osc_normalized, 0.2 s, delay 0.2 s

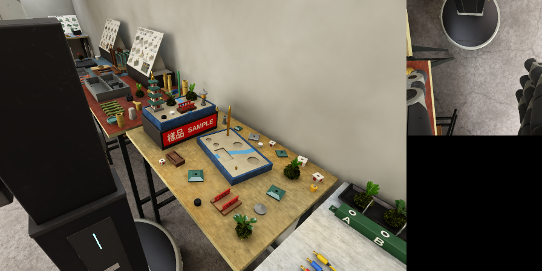R 367 43 273, -25 0 -97, 2 100 0, 152, tips 0 -92 176, 30 90 178, 0 90 178, -30 90 178. Base. Camera -606 -70 581, 68 -47 -56, -57 -83 0

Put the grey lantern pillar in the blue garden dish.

[0.000, 0.000, 0.000, 0.000, 0.000, 0.000, -1.00, 0.000, 0.000, 0.000, 0.000, 0.000, 0.000, 0.000, 0.000, 0.000, 0.000, 0.000, 0.000, 0.000, 0.000, -0.156]
